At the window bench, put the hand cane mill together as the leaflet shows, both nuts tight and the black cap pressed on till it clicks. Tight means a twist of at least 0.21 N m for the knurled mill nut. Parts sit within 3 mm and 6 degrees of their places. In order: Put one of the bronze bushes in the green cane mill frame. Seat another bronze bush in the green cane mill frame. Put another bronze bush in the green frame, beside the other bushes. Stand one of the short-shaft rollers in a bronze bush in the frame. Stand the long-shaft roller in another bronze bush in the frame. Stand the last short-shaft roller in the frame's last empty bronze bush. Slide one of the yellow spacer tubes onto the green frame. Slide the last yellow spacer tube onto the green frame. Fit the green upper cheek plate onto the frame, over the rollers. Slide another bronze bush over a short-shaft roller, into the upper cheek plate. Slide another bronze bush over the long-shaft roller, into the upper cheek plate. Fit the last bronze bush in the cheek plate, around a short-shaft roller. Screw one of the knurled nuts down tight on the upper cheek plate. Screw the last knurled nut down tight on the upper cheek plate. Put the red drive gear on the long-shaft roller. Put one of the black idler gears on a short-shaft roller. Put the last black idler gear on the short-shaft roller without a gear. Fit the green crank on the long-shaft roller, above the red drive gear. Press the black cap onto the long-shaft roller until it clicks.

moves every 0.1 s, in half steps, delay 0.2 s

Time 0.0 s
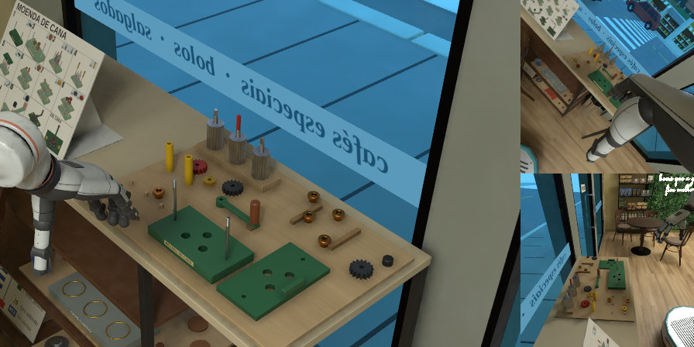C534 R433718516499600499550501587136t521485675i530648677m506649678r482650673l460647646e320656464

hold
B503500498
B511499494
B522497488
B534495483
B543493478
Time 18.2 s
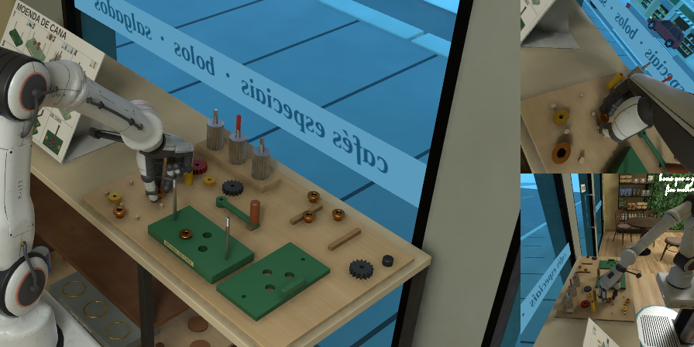C534 R454783643500600499529501596023t521542677i534586678m508586678r486557593l469555585e408657537

Rm500493497r500500496l501501496
Rt500513497i499492498m500492497r500500496l501501496
R501494498r500500496
R501472498r500501496l500501497
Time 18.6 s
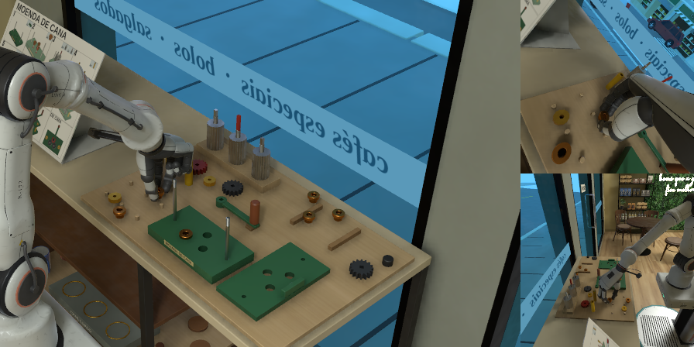C534 R453783643500600499529501596020t522545676i534587678m509586678r486557589l470556581e408657537

R501444498t501514496i498494498r500501496l500501497
R501420498501496498500t501515496r499501496l500501497
R499406496499492498500t501516495i498493498r499501496l500501497
R506396485499492498500t501518494i499492497m499491496l500501497
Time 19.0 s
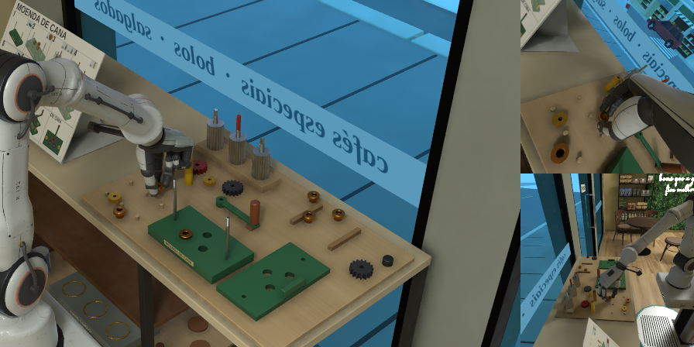C534 R453777643500600500530500596020t521544677i534586678m509586678r486558584l470558576e407656534

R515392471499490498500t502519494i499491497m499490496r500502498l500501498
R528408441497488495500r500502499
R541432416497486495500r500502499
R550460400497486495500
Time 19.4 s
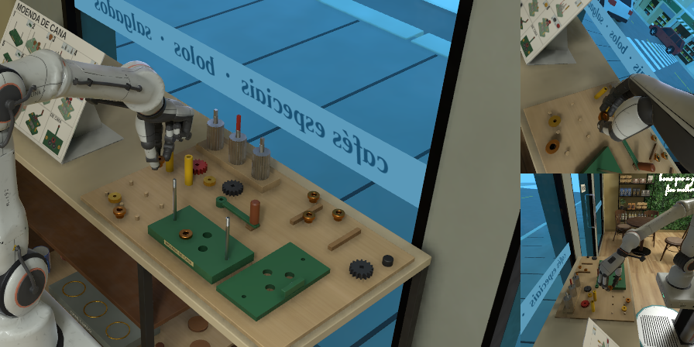C534 R455756640503600500524500597020t522545676i534587678m508586678r486559580l469559573e401655524

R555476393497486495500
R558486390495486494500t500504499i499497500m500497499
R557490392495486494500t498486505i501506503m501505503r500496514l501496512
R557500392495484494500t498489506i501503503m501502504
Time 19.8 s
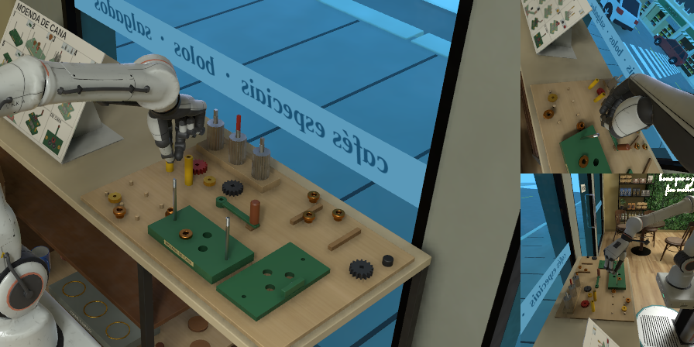C534 R465745620507600500514499599000t523562671i533579675m508576674r486561579l469559572e392655514

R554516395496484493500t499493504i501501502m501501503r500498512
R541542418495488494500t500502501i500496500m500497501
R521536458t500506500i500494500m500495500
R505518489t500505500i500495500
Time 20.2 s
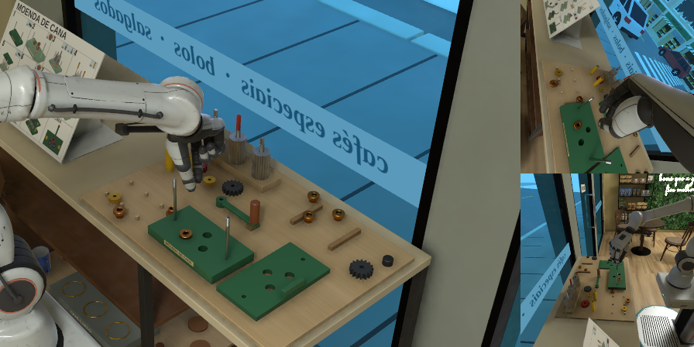C534 R477745598512599502502498600008t521551677i533582678m509579678r486557593l470555584e386656514

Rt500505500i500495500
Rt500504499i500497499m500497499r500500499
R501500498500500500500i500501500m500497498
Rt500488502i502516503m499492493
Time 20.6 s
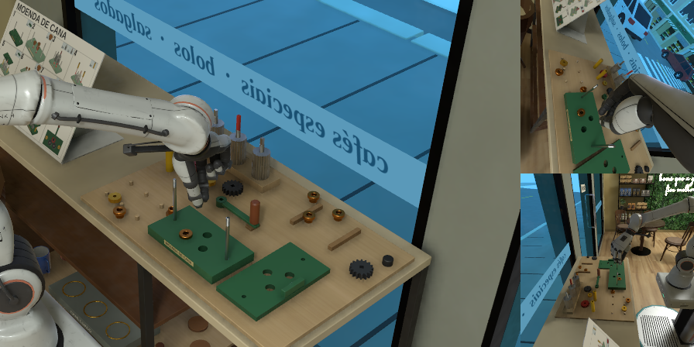C534 R480750593513599500500500600000t522557677i533575678m509574678r486557594l470555584e388656516

Rt500472505i499541506m498481468
Rt498449503i493559501m499484444r500500501
Rt500443498i490548497m501497442
Rt501462496i492526495m502506466
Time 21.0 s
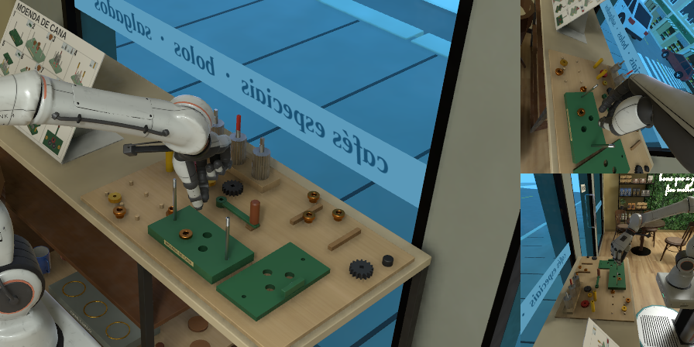C534 R480750593513599500500500600010t521547679i535593682m507563666r486557593l470555584e388656516

Rt501474495i493517495
Rm500503495
Rm500502496
hold
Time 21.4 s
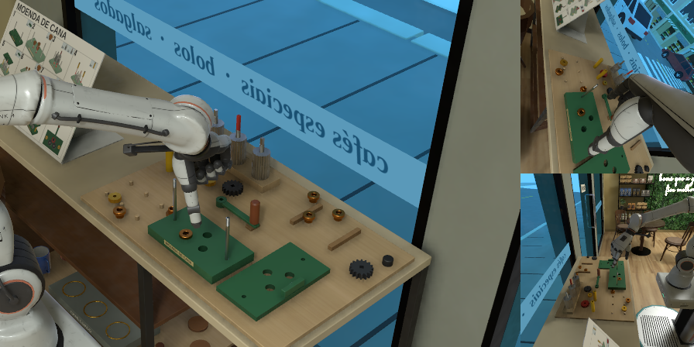C534 R480750593513599500500500600087t522492677i524640679m509560609r486557594l470555584e388656516

hold
R486510521499512489500t500509501i500495501
R471522541497524480500t500514501i500489501
R465524546498526479500t500515501i500489501
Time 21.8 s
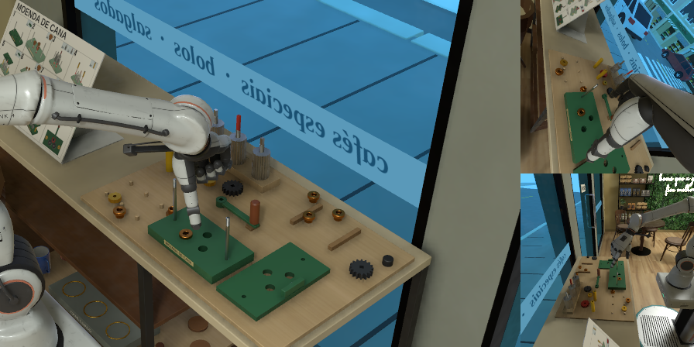C534 R480750593513599500500500600098t521484675i521646677m509562606r486557594l470555584e388656516

R472520540500522479500t500512500i500492499
R478516533501518482500t500513500i500492499
R479512527500516485500t500513500i500490500
R483512522499512489500t500513500i500489500
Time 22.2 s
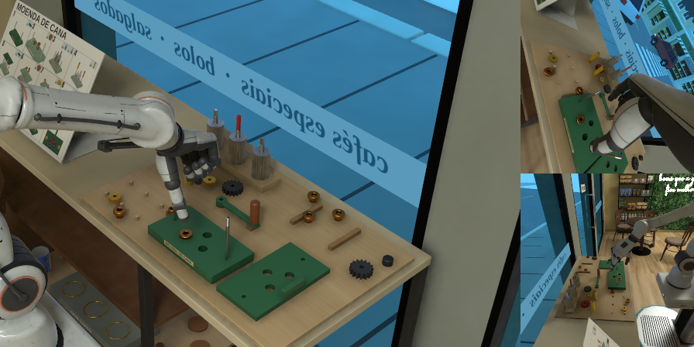C534 R475755601526596494517502598075t521501677i521633678m509562606r486557594l470555584e383657508

R485510523499510489500t500511500i500488500
R486510521498510491500t500510500i500489500
R486510521498510491500t500509500i500489500
R486512521497510491500t500509500i500488500
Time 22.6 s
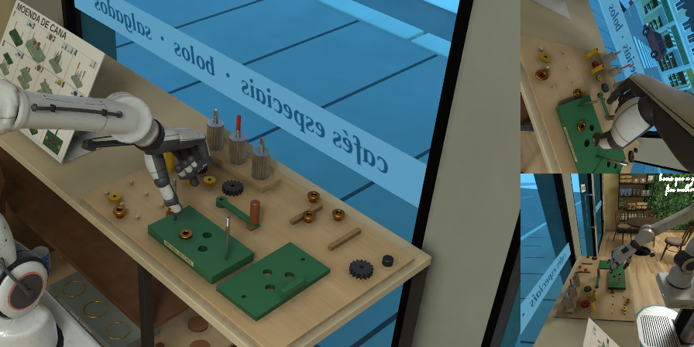C534 R472757605533594490527501596055t521515677i521621678m509562606r486557594l470555584e386657504

R484512525497512489500t500509500i500488500
R485512529498514487500t500509500i500488500
R482516532496518486500t500509500i500494500
R478522539491522483500t500503500i500495500
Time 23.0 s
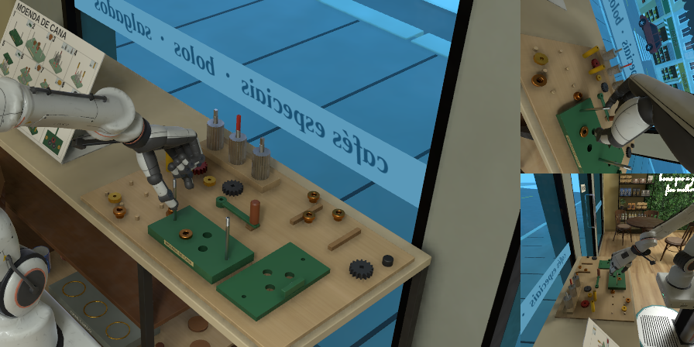C534 R469760611540590484536501593034t521528677i521605678m509562605r486557594l470555584e391657506

R476526547487526480500t500503500
R474526551486530477500t500502499i500494499m500500499r500500499
R475528549486530477500t500501500i500499500m500501500r499500500
R476530547483530478500t500501500
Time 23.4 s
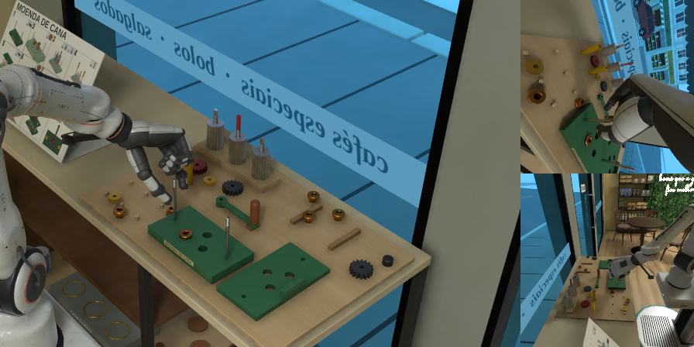C534 R466763617546585474549501587024t521535677i522598678m509562605r486557594l470555584e399655519

R476532547483530480500m500500501
R476536545482526484500
R483538530486518490500
R492536514492510493500r501500500
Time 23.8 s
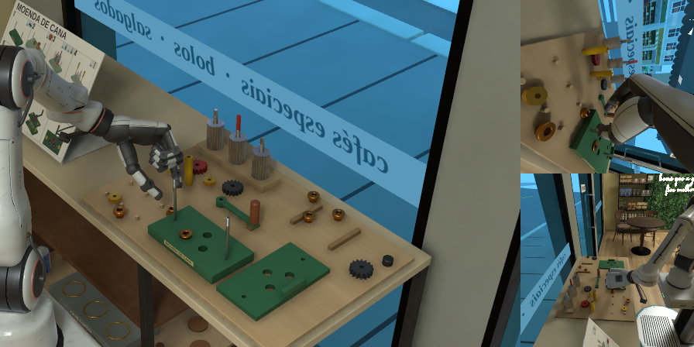C534 R460769629551572452569499572022t521536676i522596678m509562605r485557594l470555584e401659549

R496526505497506497500
R497516503498504499500
R498508501498502499500
hold
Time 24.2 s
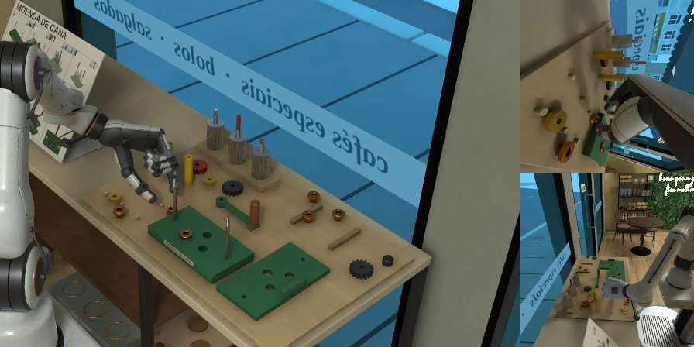C534 R457776633550565442576499565021t521537677i522596678m509562606r486557594l470555584e400666565

R501500498
hold
hold
R501500496i500498500
R510510488t500501500i500497499
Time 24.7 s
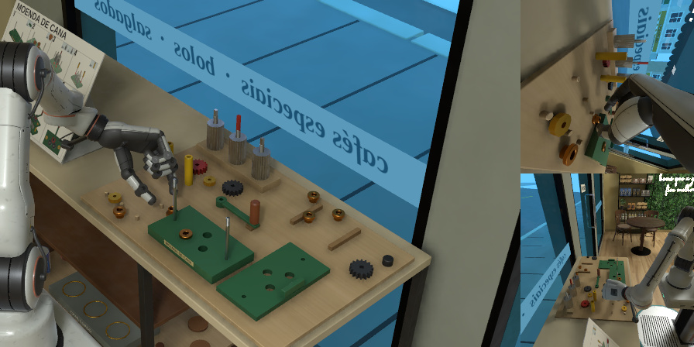C534 R457777634549564441577500564021t521537677i522596678m509562606r486557594l470555584e400667567

R518518480t500508499i500491498m500500498r500500498l501500498
R521520479t500501500i500498500m499500500r499500500l501500500
R516516482t500506499i500494499m500500498r499500498l500500499
R514516481t500499501i499502501m500500501r500500501l500500501
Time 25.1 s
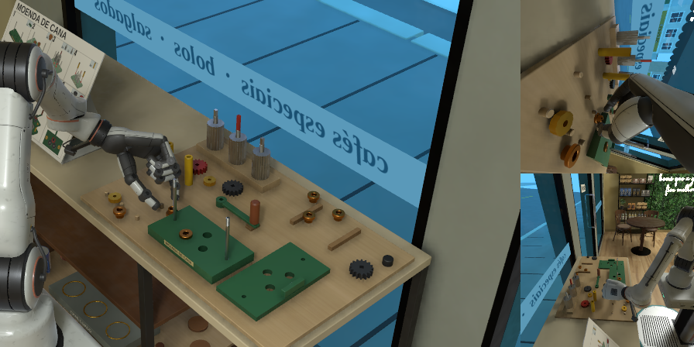C534 R459780632549564441577500564017t522538676i522593678m509562605r486557593l470555584e401667567

R513514483i499502500l500500501
R508510488
Rt500499500
hold
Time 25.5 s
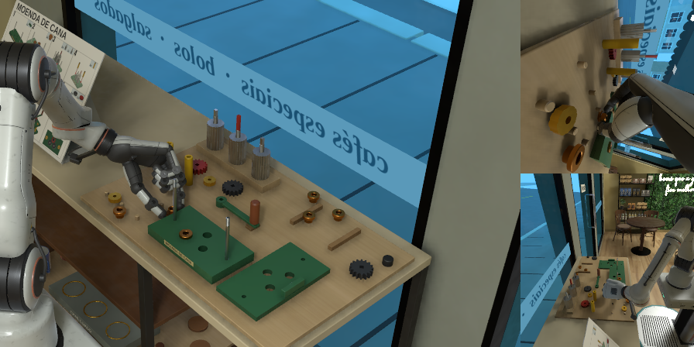C534 R462783629549564441577500564015t521541677i522592678m509561605r486557593l470555584e402667567

hold
Rt500504500i500498500
Rt500506500i500496500
hold
Rt500505500i501496500m499500500
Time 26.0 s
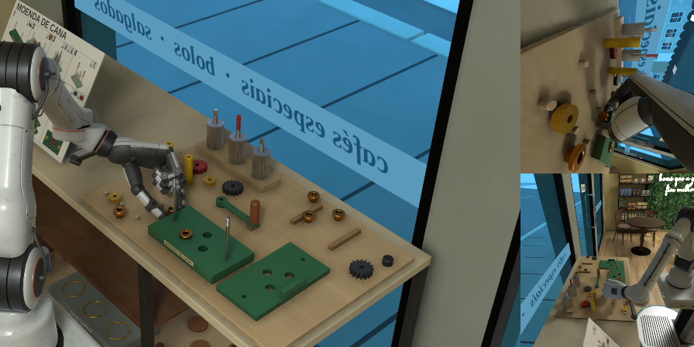C534 R462784628549564441577500564014t522542677i522592678m509562605r486557594l470555585e402667567

Rt500505500i500496500
Rt500502499i500498499
Rt500506498i500494498m500500497r500501497l500500498
Rt501509497i501491497m501500495r500500496l501501496
Rr500500496
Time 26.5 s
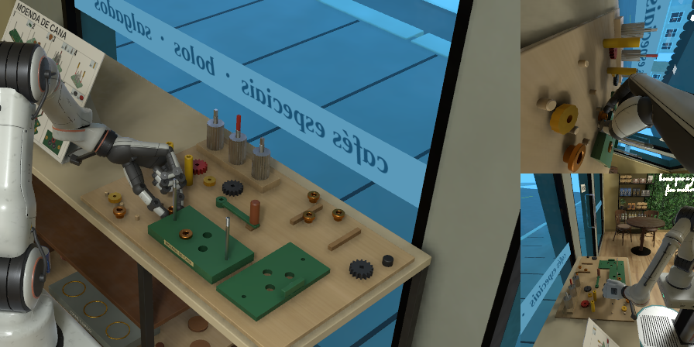C534 R462784628549564441577500564008t521546677i522589678m508561605r486557594l470555585e402667567

Rt502509498i501492498m500500495r500500496l501501496
Rt502510497i501490497m500500496r500500496l501501497
R501500498t503512497i502489497m500500496r500500496l501501497
Rt503513496i502488496m500500496r500501496l500501497
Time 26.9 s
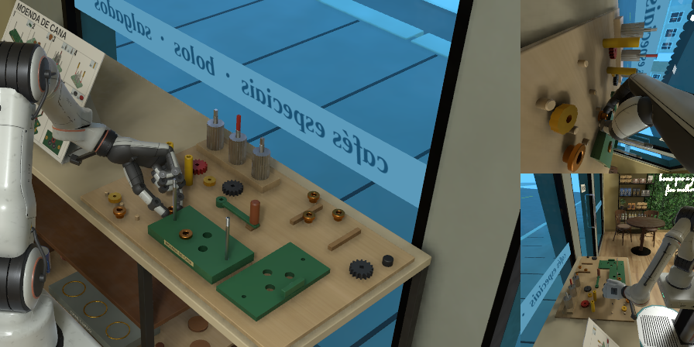C534 R462784628549564441577500564004t521549676i522587677m509562599r486557588l470557580e402667567

Rt502514496i502487496m500500496r499501496l500501497
Rt502515495i502486496m500500496r499501496l500501497
Rm500500496r499501496l500501497
hold
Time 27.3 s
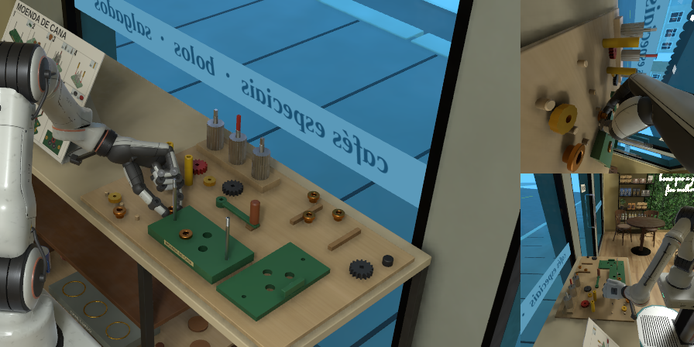C534 R462784628549564441577499564003t521549676i522585677m509562594r486558583l470558576e402667567

Rm500501497r500502498l500501498
hold
R501496496
R501474496t503514496m500501499r499502499
R501446498502498501500t503511497i502489497
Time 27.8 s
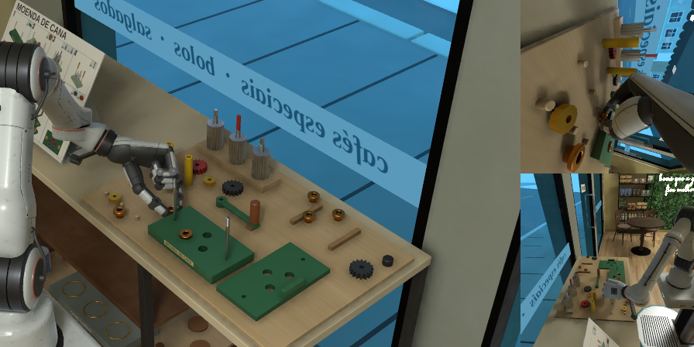C534 R462784628549564441577499564003t521550676i522586677m510563590r486560580l469560572e402667567

R502420499512500510500t502510497i502490497
R504408495520500516500t501508498i501492498
R511404491523500519500t500510497i501490497
R520410487523502519500t501512496i502489496
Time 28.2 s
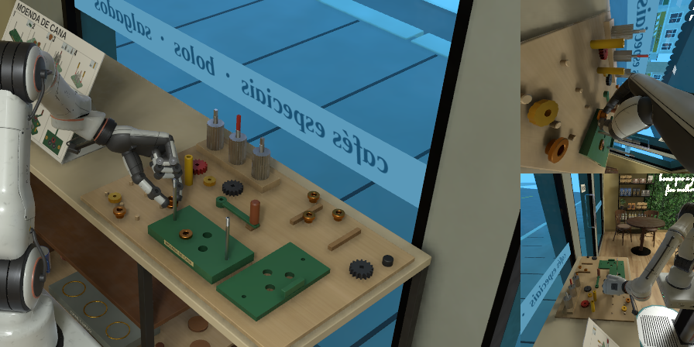C534 R462774628548567443577500564004t523550676i523586677m510564589r485561579l469560572e402663559

R541426483525502522500t501514496i502487496
R561448476528500525500i502486496
R577472471530500526500t502515496
R584486469532500526500
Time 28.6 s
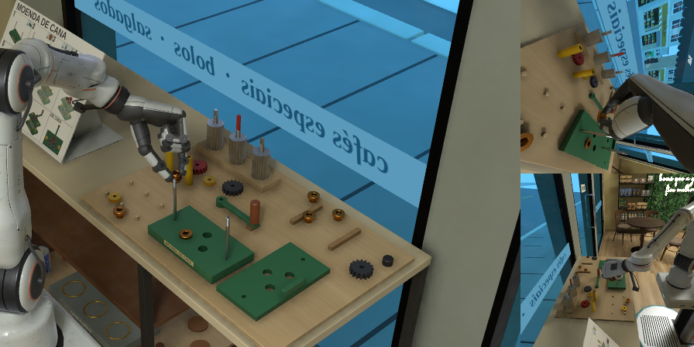C534 R466756627536583457577500564004t522550676i523585677m510564589r485561579l469560572e403656538

R588500470532500526500
R589508468531502524500
R584512471528502519500
R579512471525502516500
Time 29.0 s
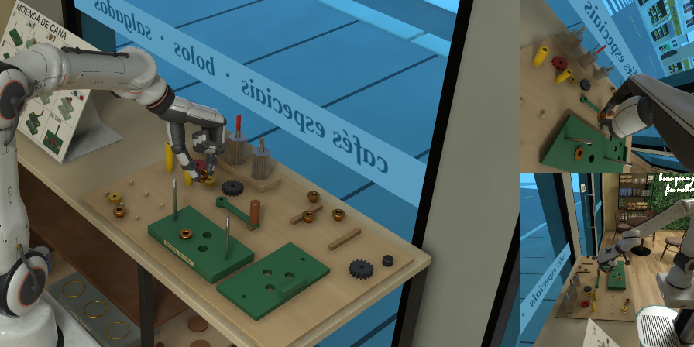C534 R483754622517596476577502564003t522550676i522586678m510564589r485561579l469560572e402655527

R573512474523502515500
R570512475523500515500
R568512474523500515500
R571514473520502516500
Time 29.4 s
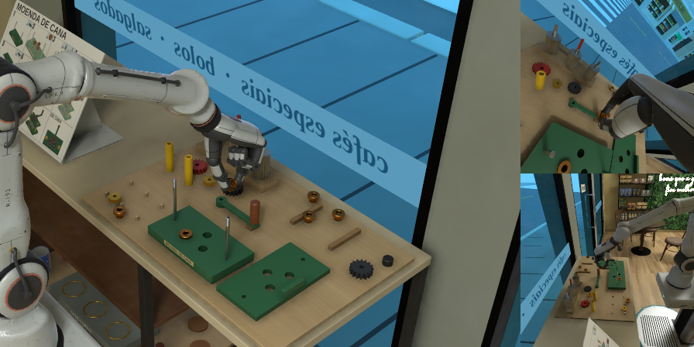C534 R499757617502600494577502564003t522551676i522586678m510564589r485561579l469560572e406655528

R573516474522502517500
R579518471526502518500
R587518467527502521500
R591520468529500523500t501514496
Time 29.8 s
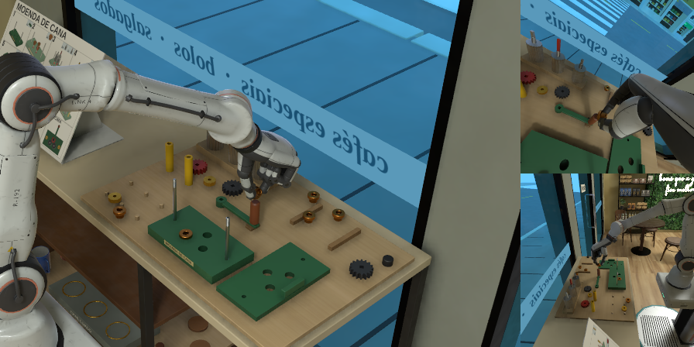C534 R513760613489599509577502564003t522551676i522586678m510564589r485561579l469560572e416657532

R588524470532500524500
R584528471534502527500
R575534472532502526500
R563546477525502520500
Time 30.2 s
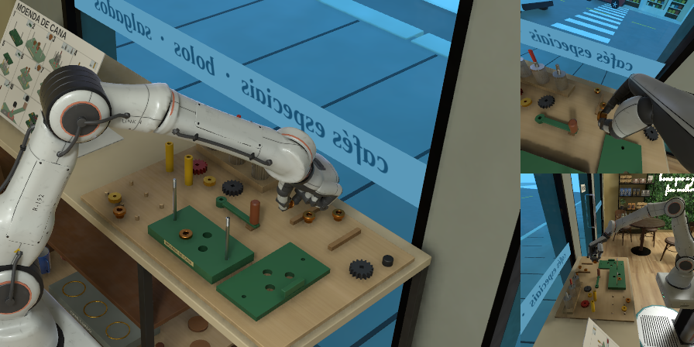C534 R532764608472592529576502565003t522550676i522586678m510564589r485561579l469560572e437664534

R547556483517502511500
R524558490510502507500
R505548497507502504500
R496532501505502504500
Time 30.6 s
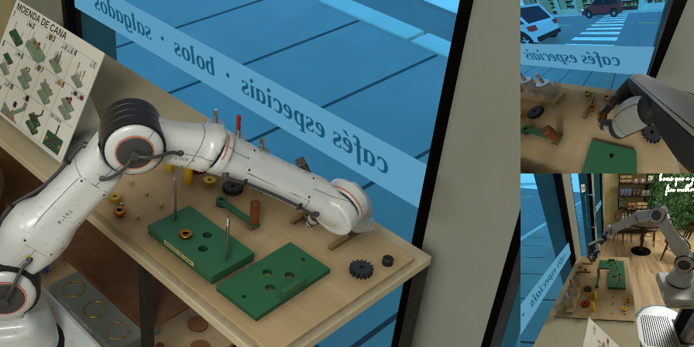C534 R545773604459579545576502565003t522550676i522586678m510564589r485561579l469560572e458677533

R496520501
Rt501512496
R496502499t500507498i501492498
Rt501504498i501494498
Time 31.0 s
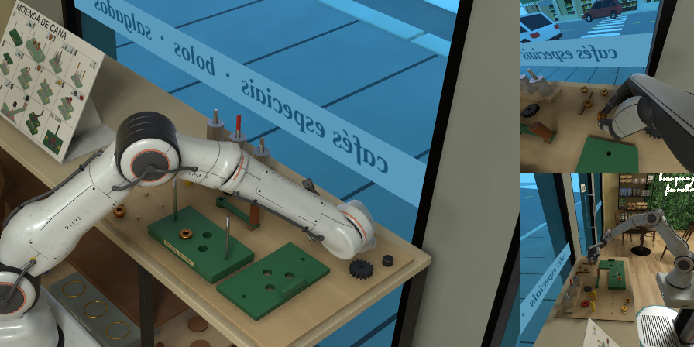C534 R546781604457576549576502564003t522550676i522586678m510564589r485561579l469560572e462682532

hold
Ri501494498
Ri501495499
hold
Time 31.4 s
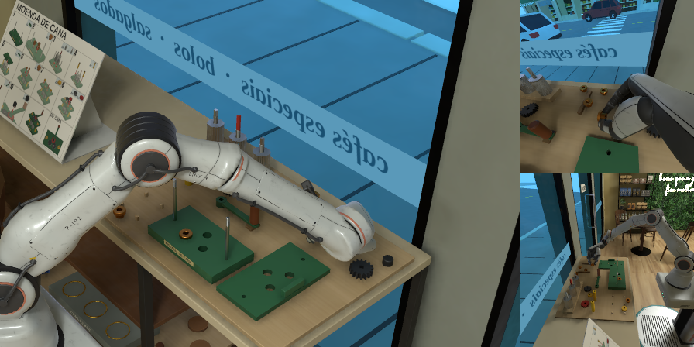C534 R546781603457576549577502564005t522549676i522585677m510564589r485561579l469560572e462682532

hold
R496496501
hold
hold
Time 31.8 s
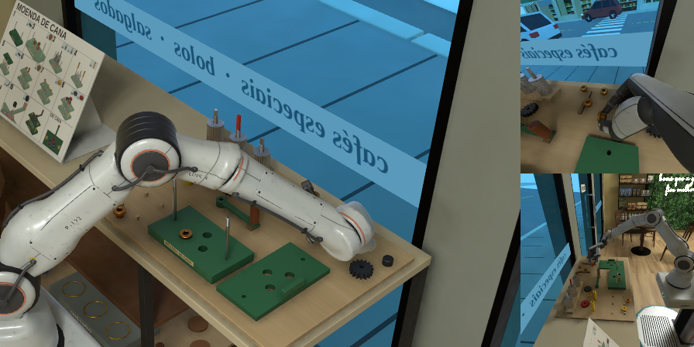C534 R546781604457576549577502564005t522549676i522586678m510564589r485561579l469560572e462682532

hold
R498504499
R498508499
R498510499
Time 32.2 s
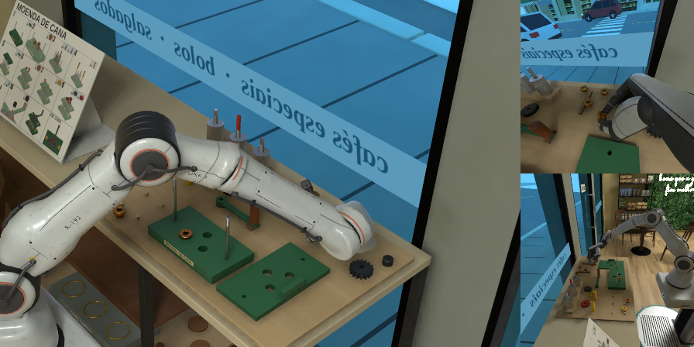C534 R546781604457576549577502564005t522549676i522586678m510564589r485561579l469560572e462681532

R498508499
R498508499
R498508499
hold
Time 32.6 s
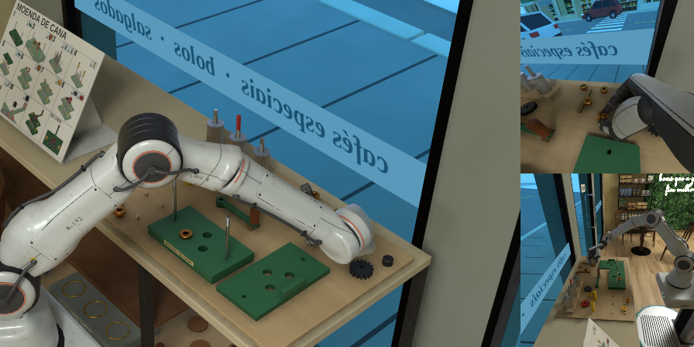C534 R546783604457576548577502564005t522549676i522586678m510564589r485561579l469560572e463682533

hold
R498500501
hold
Rt500504500i500496499
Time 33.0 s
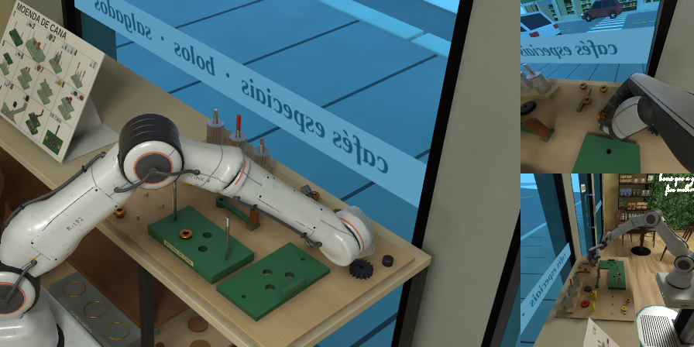C534 R546784604457576549577502564005t522549676i523586678m510564589r485561579l469560572e463683533

Rt500501500i500499500
Rt500499500i500501500
Ri500501500
Rt500498500i500502500
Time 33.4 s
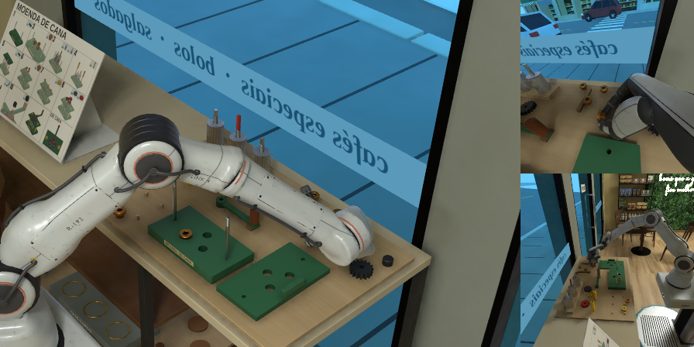C534 R546784604457576549577502564005t522548676i522586678m510564589r485561579l469560572e464683533

Rt500498500i500503500
R498498499t500494500i500506500m500499502r500499502l500499502
Rt500494500i499505500m500500503l500500504
Rt500494500m499498510r500497508l501498505
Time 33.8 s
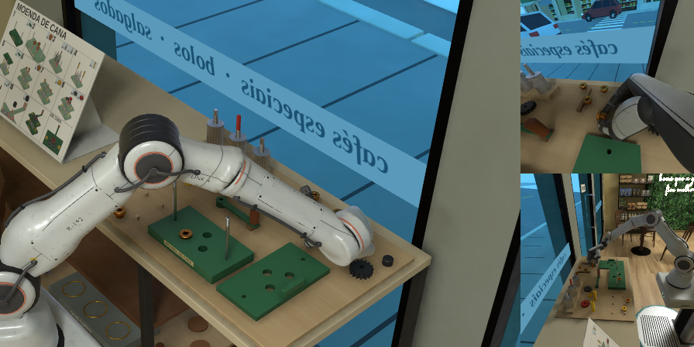C534 R546785604457576549577502564008t522547676i522588678m510564589r485561579l469560572e464683533

Rt499497500m499499506r500498505l501497508
Ri499501500m499499510r501496506l501498505
Rm500500507r501497505l500500504
Rm500500507l501500502
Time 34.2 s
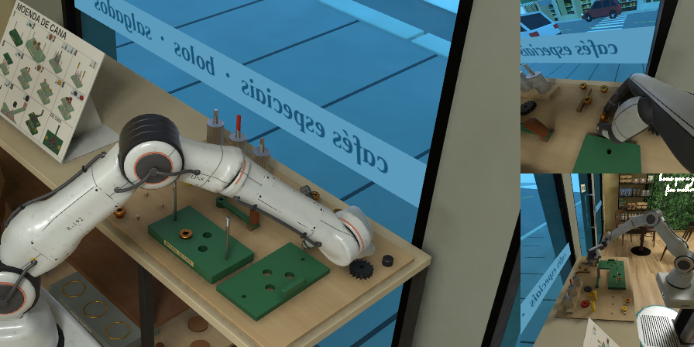C534 R546785604457576549577502564017t522540676i522594678m509562597r486558586l469557580e464683533

Rr500500503l501500502
Rm500501502
Rt500499500r500501502l500499502
hold
Rm500500501r499501502
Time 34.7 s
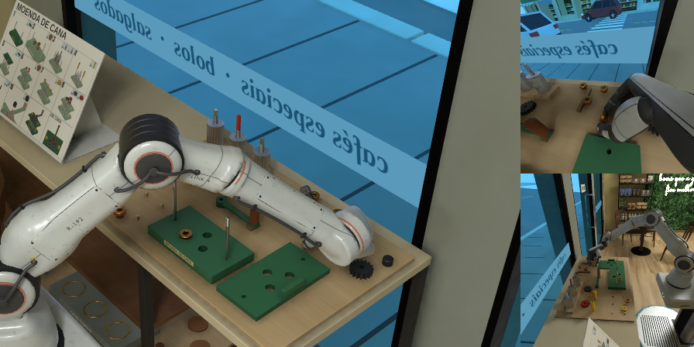C534 R546785604457576549577502564017t521540676i521594678m509561604r486555591l470557583e464683533

R499498498
R504488493l501500500
R508478486
R511472483
R511472483
R511474484
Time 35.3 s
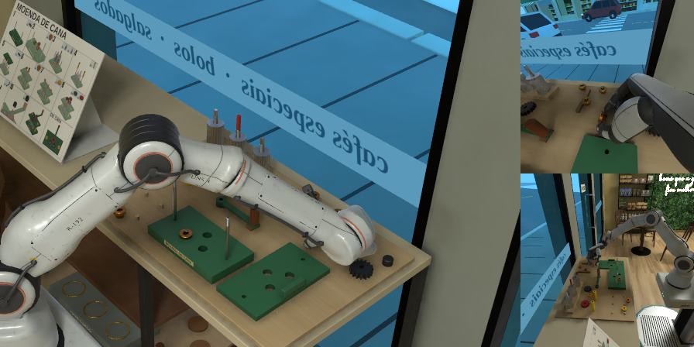C534 R547783602457576549577502564018t521539676i521594678m509562605r486557594l470556584e463683532

R510478486
R507484492
R501492496
hold
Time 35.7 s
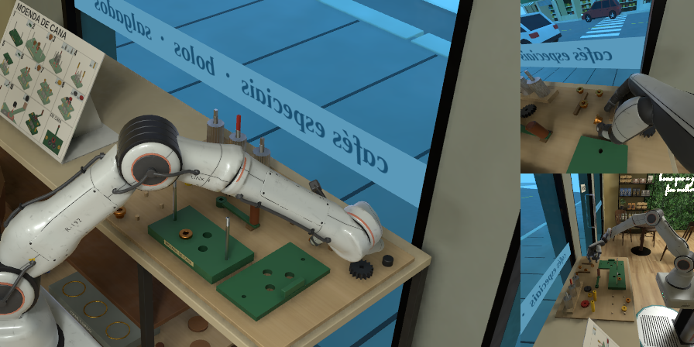C534 R550777599457576549577502564018t521539676i521594678m509562605r486557594l470556584e463682530

hold
hold
R489492509485498487500t500493500i500506500m499500500
R479486521469498472500i501507500
R469480533457498462500
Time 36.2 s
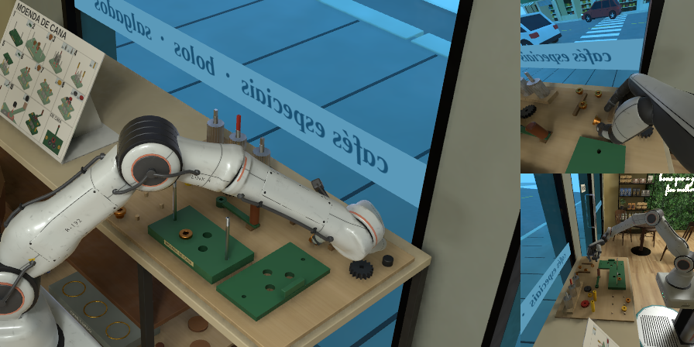C534 R550777599457576549577502564018t521539676i521594678m509562605r486557594l470556584e463682530

R468482532452498459500
R470482531454498459500i499501500
R473484527457498462500i499500500
R478488525464498468500
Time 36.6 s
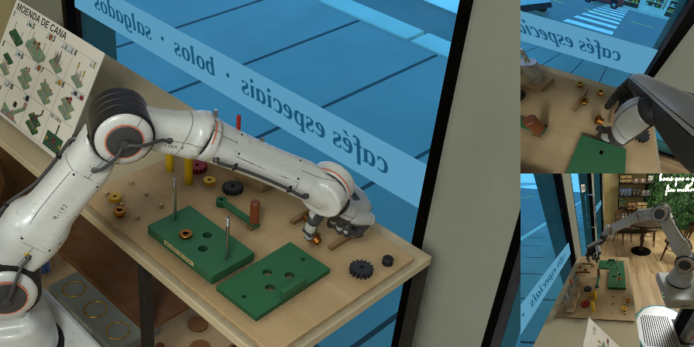C534 R547775603477594524576502565028t521532676i522601678m508562605r486557594l470556584e449671536

R481490522469498472500
R484492518472498475500
R485494516473498477500
R488494513477498479500
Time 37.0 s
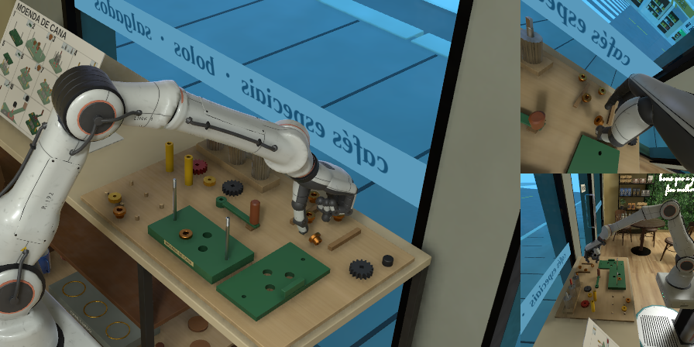C534 R543773606500600497576501565028t521532676i522601678m508562605r486557594l470556584e437665540

R486498511479498479500
R486498511478498481500
R486498512477498481500
R487500515477498481500
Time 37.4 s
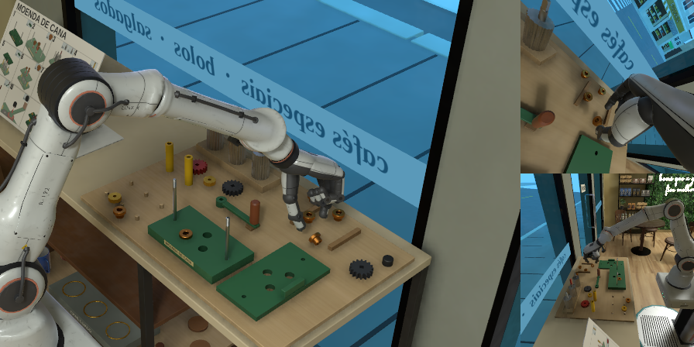C534 R542773609516597480576501566028t521532676i522601678m508562605r486557594l470556584e432664543

R488508513475498478500
R486518511475498478500
R489518509480500482500
R494508505489500488500
